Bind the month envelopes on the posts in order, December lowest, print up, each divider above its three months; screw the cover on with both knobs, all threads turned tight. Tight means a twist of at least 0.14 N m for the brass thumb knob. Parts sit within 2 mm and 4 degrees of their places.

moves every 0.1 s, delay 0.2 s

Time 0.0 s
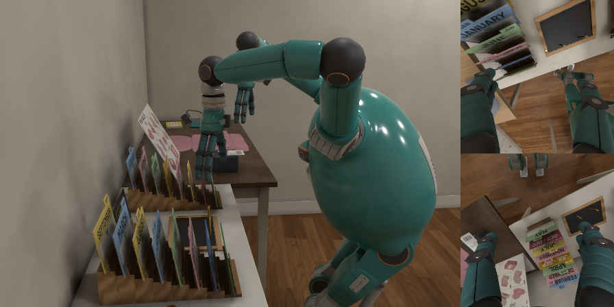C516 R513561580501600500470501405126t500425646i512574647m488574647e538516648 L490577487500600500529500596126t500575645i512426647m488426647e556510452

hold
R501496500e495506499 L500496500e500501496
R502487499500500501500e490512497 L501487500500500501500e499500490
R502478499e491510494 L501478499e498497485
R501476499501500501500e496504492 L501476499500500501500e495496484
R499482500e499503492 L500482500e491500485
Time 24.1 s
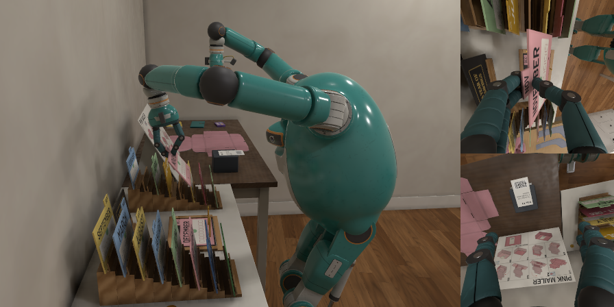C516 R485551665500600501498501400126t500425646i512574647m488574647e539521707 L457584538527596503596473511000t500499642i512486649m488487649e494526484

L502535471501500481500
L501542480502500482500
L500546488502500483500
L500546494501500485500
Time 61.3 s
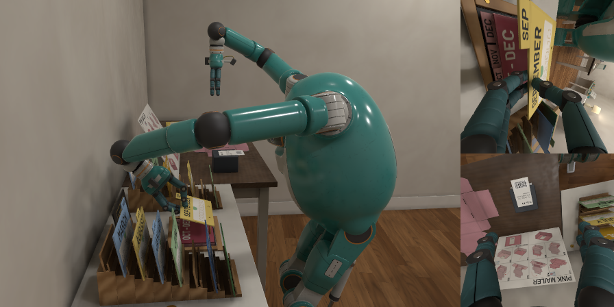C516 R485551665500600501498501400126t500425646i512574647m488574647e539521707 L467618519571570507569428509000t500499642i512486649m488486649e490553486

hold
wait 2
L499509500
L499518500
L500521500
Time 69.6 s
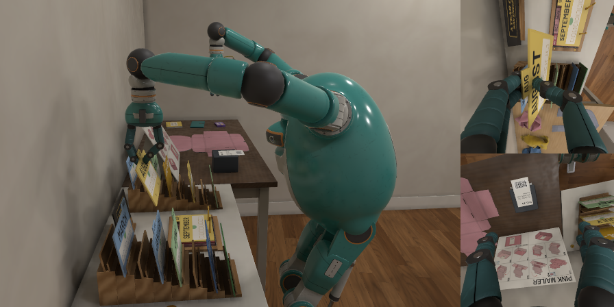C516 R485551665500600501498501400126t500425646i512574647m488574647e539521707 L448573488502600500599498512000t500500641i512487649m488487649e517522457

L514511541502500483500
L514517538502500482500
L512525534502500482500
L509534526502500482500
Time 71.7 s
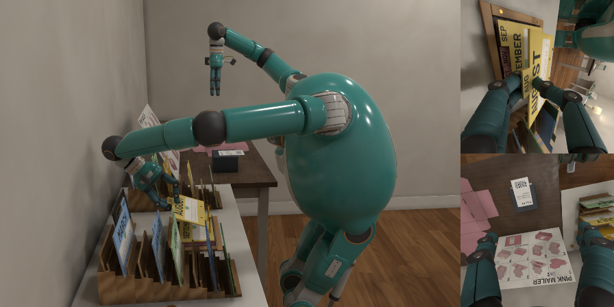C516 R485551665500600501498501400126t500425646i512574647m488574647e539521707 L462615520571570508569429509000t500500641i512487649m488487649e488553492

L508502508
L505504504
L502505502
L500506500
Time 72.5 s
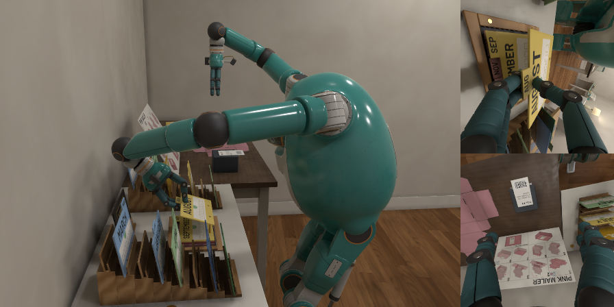C516 R485551665500600501498501400126t500425646i512574647m488574647e539521707 L466617525571570508569428509000t500500641i512487649m488487649e489554489

hold
hold
hold
hold
L500508500
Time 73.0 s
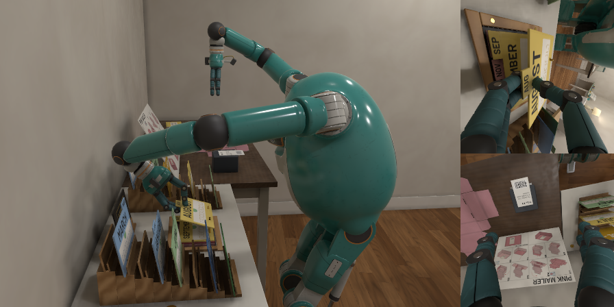C516 R485551665500600501498501400126t500425646i512574647m488574647e539521707 L466620525571570508569428509000t500500641i512487649m488487649e489555490

L500517500
L500520500
L500517500
L500510500
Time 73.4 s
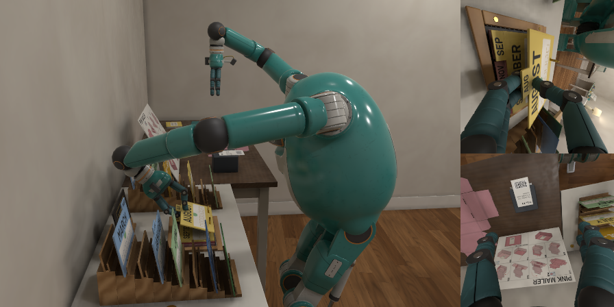C516 R485551665500600501498501400126t500425646i512574647m488574647e539521707 L467625525571570508569428509000t500499641i512487649m488487649e489558491

L500504500
hold
hold
Lt500504500i500491500m500493500
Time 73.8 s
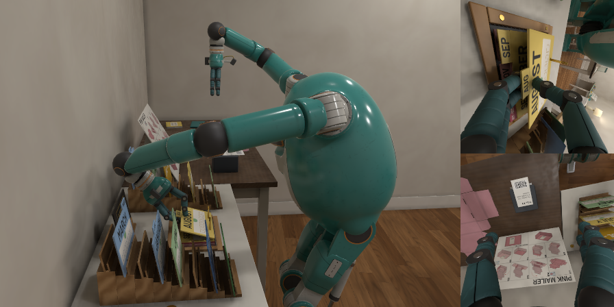C516 R485551665500600501498501400126t500425646i512574647m488574647e539521707 L466628525571570508569428509000t500499641i512487649m488487649e489561492

Lt500506501i500489500m500489500
Lt500508501i500490499m500491498
Lt500505501i500487500m500490499
Lt500499500m500487500
Lt500496500i500494501m500491501
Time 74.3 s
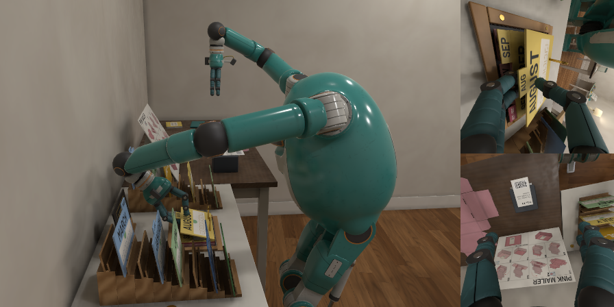C516 R485551665500600501498501400126t500425646i512574647m488574647e539521707 L466628525571570508569428509011t500506642i512477649m488478648e489561492

Lm500495501
hold
hold
Li500501500
hold
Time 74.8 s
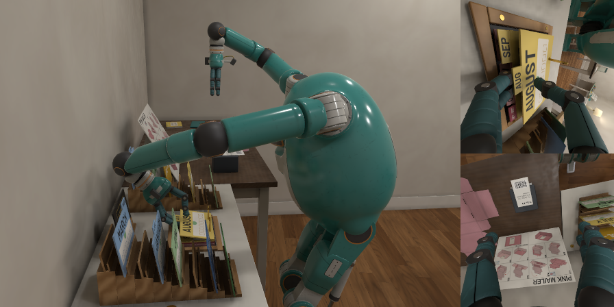C516 R485551665500600501498501400126t500425646i512574647m488574647e539521707 L466628525571570508569428509016t500502642i512469650m488468649e489561492

hold
L492496500500500502500
L484491501500500505500
L486483509499500510500
L494477517498500515500e502469485
L500474521498500517500
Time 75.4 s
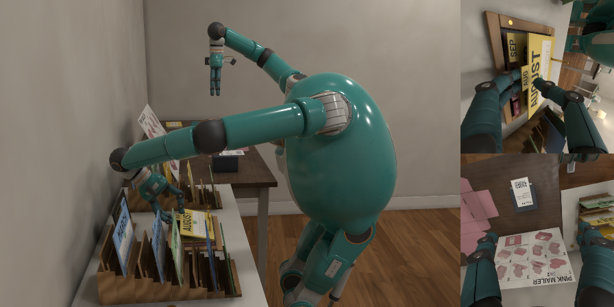C516 R485551665500600501498501400126t500425646i512574647m488574647e539521707 L462626525567573508573432509016t500502642i512469650m488468649e488559494

L503474523498500518500i500500499
L503474524498500518500i500499498m500500499
L503474525499500517500i500498498m500500498
L504476526499500517500i500498498
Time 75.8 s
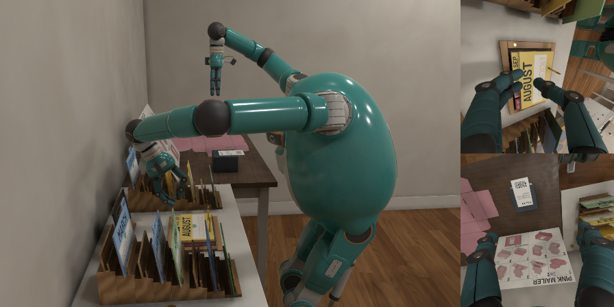C516 R485551665500600501498501400126t500425646i512574647m488574647e539521707 L461615535546589505588454511016t500502642i512470649m488468649e490546487

L505477527498500517500
L504479528498500518500i500499499
L504483530499500518500
L504487532499500517500e498481514
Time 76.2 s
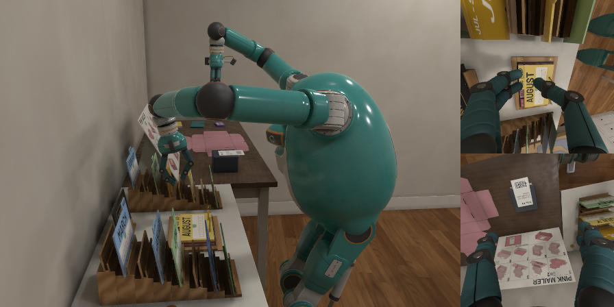C516 R485551665500600501498501400126t500425646i512574647m488574647e539521707 L462605546521598502597479512017t500502642i512468647m488468647e492535485

L504491533498500517500e496482520
L505496534498500517500e495486523
L505500534499499517500
L505502535499500516500
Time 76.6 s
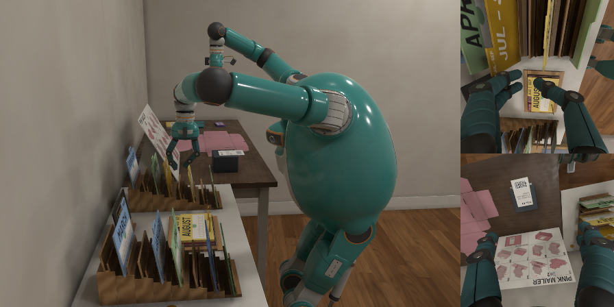C516 R485551665501600501498501400126t500425646i512574647m488574647e539521707 L463600560494600499599506512017t500502642i512468647m488468647e491527491

L505504536499500514500
L503505531499500508500
L502504523
L500502512
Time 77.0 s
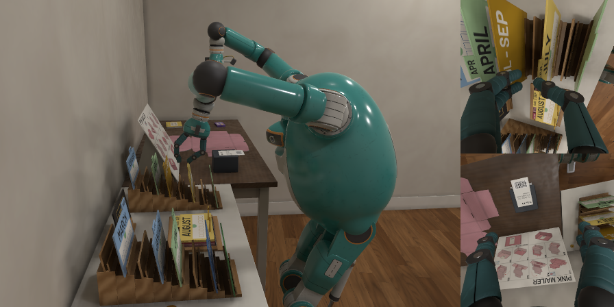C516 R485551665500600501498501400126t500425646i512574647m488574647e539521707 L464601576472596497595528511017t500502642i512468647m488468647e488524504

hold
L500500500
hold
hold
L501507500
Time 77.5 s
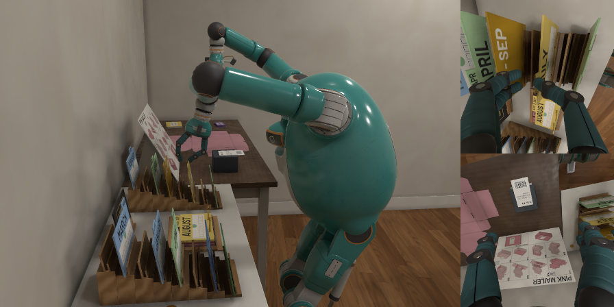C516 R485551665500600501498501400126t500425646i512574647m488574647e539521707 L464602580472596496595528511017t500502642i512468647m488468647e487525511

L503514500500500501500
L504519500
L504520500
L503519500
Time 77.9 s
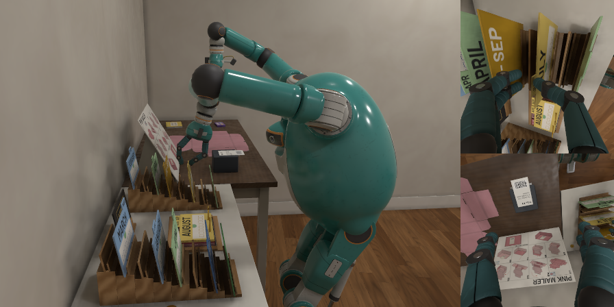C516 R485551665500600501498501400126t500425646i512574647m488574647e539521707 L465605580471596496595529511017t500502642i512468647m488468647e486526511

L503515501
L502508500
L500502500
hold
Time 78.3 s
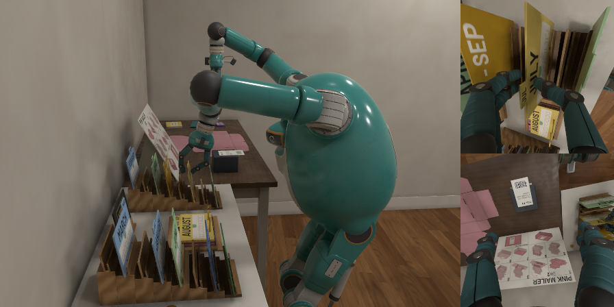C516 R485551665500600501498501400126t500425646i512574647m488574647e539521707 L466613581471596496595529511017t500502642i512468647m488468647e485531512

hold
Lt500495497i500510500m500509500
Li500509503m500510502
Li500509502m500510502
Li500511501m500511501
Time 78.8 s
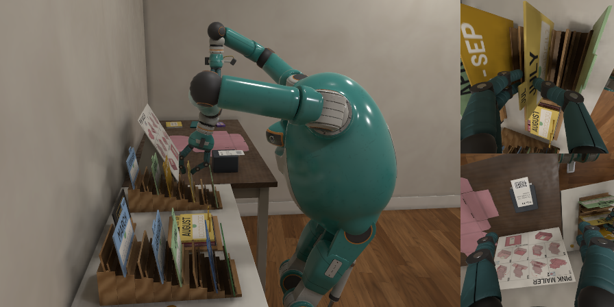C516 R485551665500600501498501400126t500425646i512574647m488574647e539521707 L466613581471596496595529511011t500500641i512472647m488472647e485531512

Lt500499499i500514498m500514498
Li500514498m500513498
Li500514497m500514497
Li500515496m500516495
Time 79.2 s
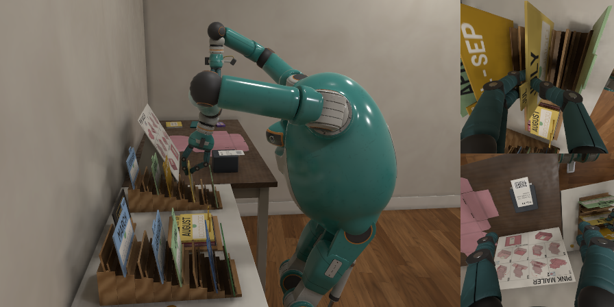C516 R485551665500600501498501400126t500425646i512574647m488574647e539521707 L466613581471596496595529511000t500498639i512483648m488484648e485531512

Lt500496498i500515495m500516494
Lt500494498
L501502500t500491498
Lt500489497
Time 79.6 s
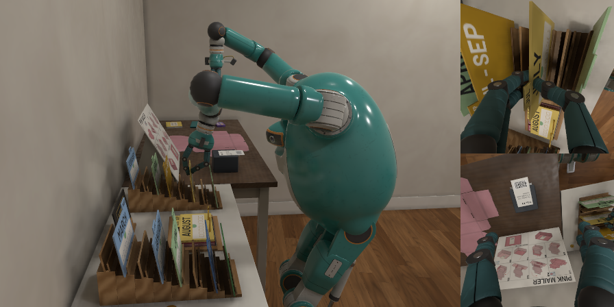C516 R485551665500600501498501400126t500425646i512574647m488574647e539521707 L466612581471596497595529511000t500501641i512488648m488488648e485531512

L500500500
L498491499
L496479497500500499500
L495469487501500496500e506481482
L495468476501500492500e508482471
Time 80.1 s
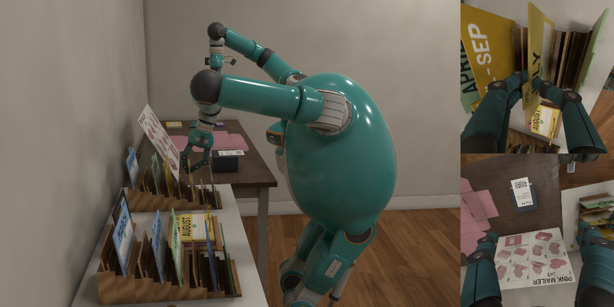C516 R485551665501600501498501400126t500425646i512574647m488574647e539521707 L466610580471596496595529511000t500499642i512486649m488487649e485530512

L495479468501500487500e508493466
L495492465502500483500e507503467
L495501465502500482500e505511471
L494505466502500481500e504514475
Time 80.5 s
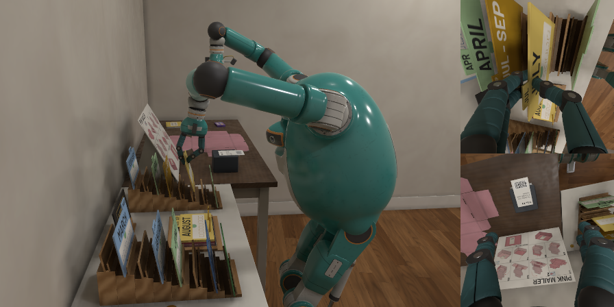C516 R485551665500600501498501400126t500425646i512574647m488574647e539521707 L464599569486599498598514512000t500499642i512486649m488487649e488524501

L494506466501501481500
L495507465501501482500
L496508465502500482500
L495509466502500481500
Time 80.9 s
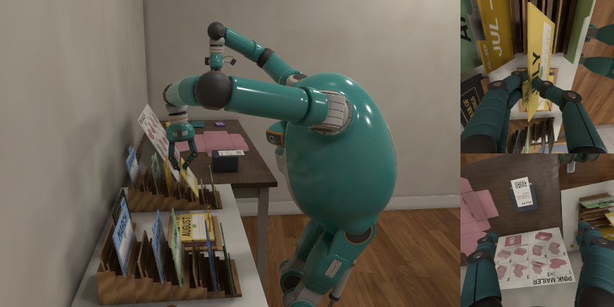C516 R485551665500600501498501400126t500425646i512574647m488574647e539521707 L463601554514599502598486511000t500499642i512486649m488487649e490529490

L495510466501500481500
L495512467501500481500
L495514467502500481500
L496515468502501482500
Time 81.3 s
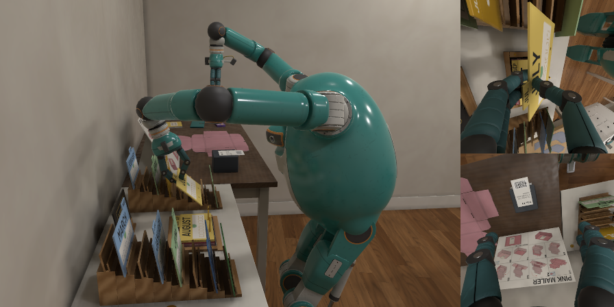C516 R485551665500600501498501400126t500425646i512574647m488574647e539521707 L462605539541591505590458511000t500499642i512486649m488487649e491537485

L496517469501501482500
L496519470501500483500
L497519475501500489500
L498516480500500495500
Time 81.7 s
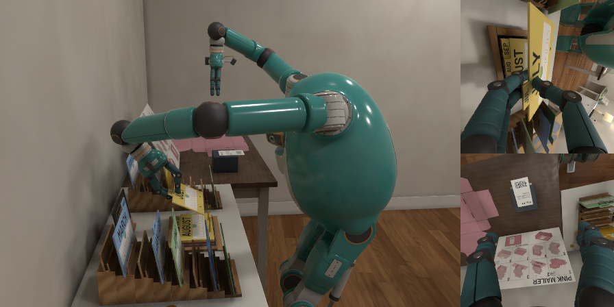C516 R485551665500600501498501400126t500425646i512574647m488574647e539521707 L461611525565575508575434509000t500499642i512486649m488487649e489547489

L499509488
hold
hold
hold
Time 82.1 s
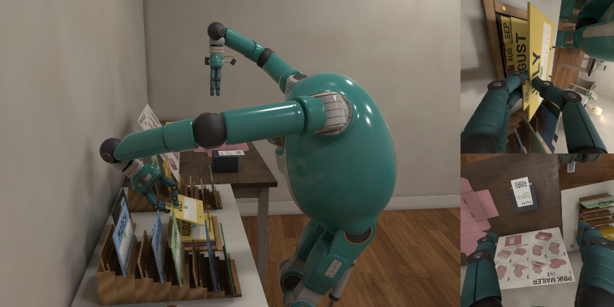C516 R485551665500600501498501400126t500425646i512574647m488574647e539521707 L460616518571570509570429508000t500499642i512486649m488487649e488555493

hold
L503495500
L507492501
L511493501501499499500
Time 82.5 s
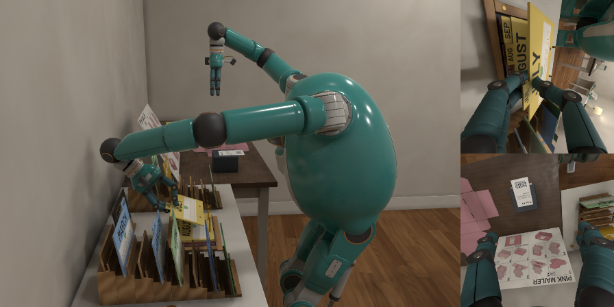C516 R485551665500600501498501400126t500425646i512574647m488574647e539521707 L460616518571570508570429509000t500499642i512486649m488487649e488555493

L513498502e505493486
L512501502
L508502501
L504503500
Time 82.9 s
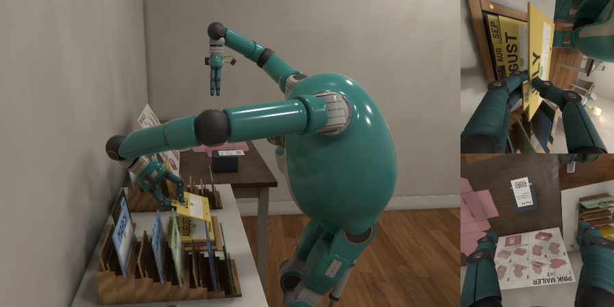C516 R485551665501600501498501400126t500425646i512574647m488574647e539521707 L465614519571570509569428509000t500499642i512486649m488487649e490552487

L502506500
L500507500
L499507500
L499508500
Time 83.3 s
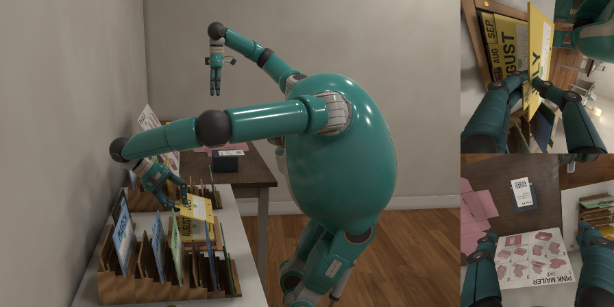C516 R485551665500600501498501400126t500425646i512574647m488574647e539521707 L467616519571570509569428509000t500499642i512486649m488487649e490552485

L500508500
L500505500
hold
hold
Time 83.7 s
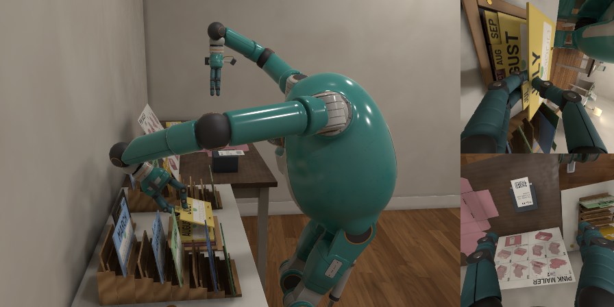C516 R485551665500600501498501400126t500425646i512574647m488574647e539521707 L467619519571570509569428509000t500499642i512486649m488487649e490554486

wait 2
L500508500
L500515500
L500518500
L499516500
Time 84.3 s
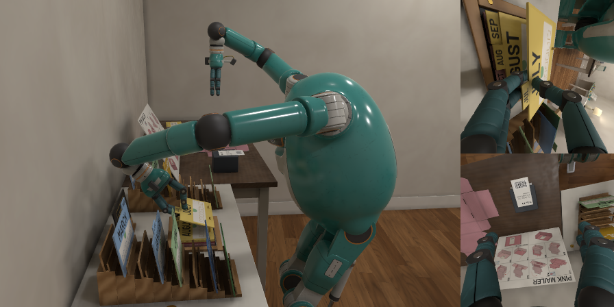C516 R485551665500600501498501400126t500425646i512574647m488574647e539521707 L467621519571570509569428509000t500499642i512486649m488487649e490555486

L500510500
L500503500
hold
hold
